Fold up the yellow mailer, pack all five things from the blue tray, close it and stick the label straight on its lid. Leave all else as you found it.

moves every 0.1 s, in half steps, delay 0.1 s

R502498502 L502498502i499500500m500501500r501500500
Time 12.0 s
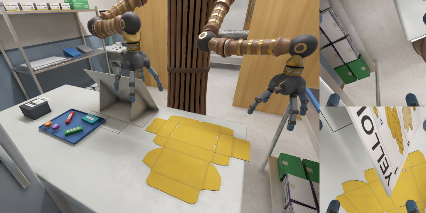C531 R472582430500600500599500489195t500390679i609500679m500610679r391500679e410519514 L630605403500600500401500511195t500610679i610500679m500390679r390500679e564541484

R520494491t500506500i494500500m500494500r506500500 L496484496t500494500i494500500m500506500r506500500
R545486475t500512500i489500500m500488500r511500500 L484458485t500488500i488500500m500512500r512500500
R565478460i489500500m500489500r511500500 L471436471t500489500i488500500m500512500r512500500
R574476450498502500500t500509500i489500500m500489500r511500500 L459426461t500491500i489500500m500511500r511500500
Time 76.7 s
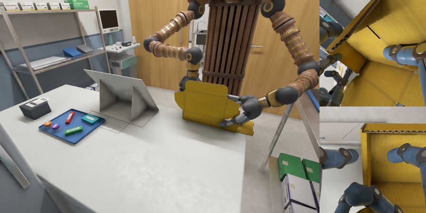C531 R541622453498600502531502405000t500455679i545500679m500475614r455500679e486550539 L584627431426557535552582475114t500537679i580506681m500403679r420502678e715584475

R478526511511500526500
R472512513513500530500
R478508511513500526500
R490512506509500520500
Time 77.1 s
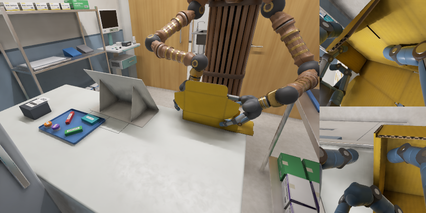C531 R535628455479597511529517406000t500455679i545500679m500475614r455500679e489548533 L584627431426557535552582475114t500537679i580506681m500403679r420502678e715584475

R496516504i500499500
R496518504502500504500i498496500
R494524504i496495500m501500504
R494528506i495494499m501501508
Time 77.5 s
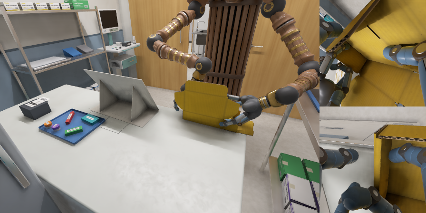C531 R534630455473595513528521406000t500455679i546501679m499473608r455500679e492547529 L584627431426557535551582475114t500537679i580506681m500403679r420502678e715584475

R494526508i493494499m502504514
Ri492495498m503505515
Ri491496498m504505515
hold
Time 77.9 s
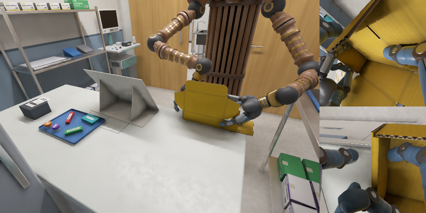C531 R534630455473595513528521406000t500455679i546499679m499471605r455500679e493548529 L584627431426557535551582475114t500537679i580506681m500403679r420502678e715584475

Lt500497500r507497500
Lt500496499r512495500
Lt500495499r517493500
Lt500501500r518496499
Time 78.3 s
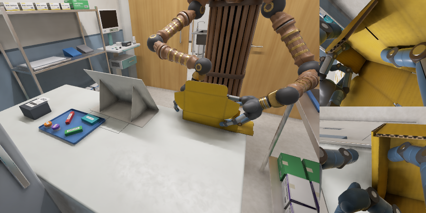C531 R534630455474596513527521406000t500455679i546499679m500471605r455500679e492548529 L585628430426557535552582475107t500530678i581503681m500403679r420498679e715584475

Lt500508502r519500499
Lt500515504r519504499
hold
hold
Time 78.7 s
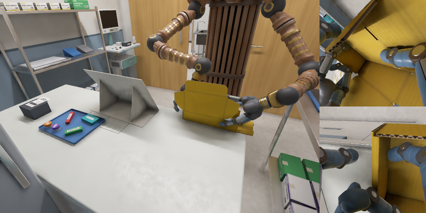C531 R534630455474596513527521406000t500455679i546499679m500471605r455500679e492548529 L585628430426557535552582476109t500532679i581503681m500403679r421498679e715584475

hold
hold
R496512510
R498500510
R502492506500498502500e500490496
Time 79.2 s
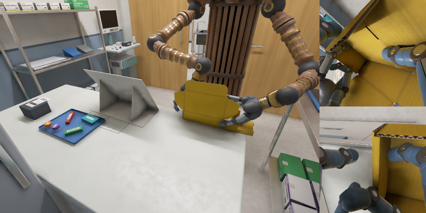C531 R534630455474595513527521406000t500455679i546500680m500472608r455500679e492548529 L585628430426557535552582476111t500534680i581505681m500403679r421499679e715584475

R506488502500498500500i498499499m500503505
R504492502i498499498m498503503
R502496502m496501499
Ri500500498m498499498
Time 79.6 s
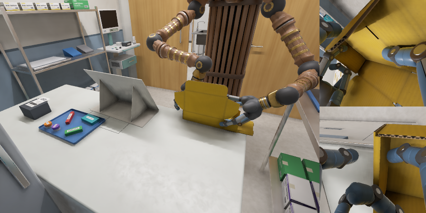C531 R535628455474596513528521406001t500455679i544500679m500476615r455500679e492546529 L585628430426557535552582476112t500534680i581505681m500403679r421499679e715584475

Ri501500499m500499498
Ri502500500
Ri501500501m501499499
L500500502500500500500
hold
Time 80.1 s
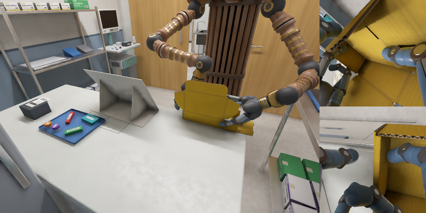C531 R535628455473595513528521406000t500455679i545500678m500475614r455500679e492546529 L585628430426557535552582476112t500534680i581505681m500403679r421499679e715584475

R500498502i499500501 L500500502t500499499r504501500
Lt500498499r504501500
Lt500497499r505502500
Lt500497500r508503500
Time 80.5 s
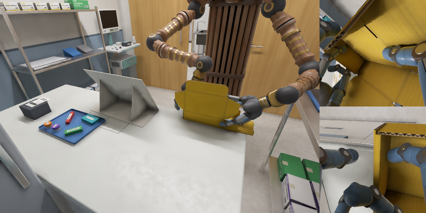C531 R535628455473595513528521406000t500455679i545500679m500474613r455500679e492546529 L585628430427559534553581476112t500535679i583505681m500403679r423499679e716584475

L498504504502500506500r511503500
R498502504 L496510506504500510500t500501502r513503500
R498502506 L496512506504500510500
L494514506t500505501r503499500
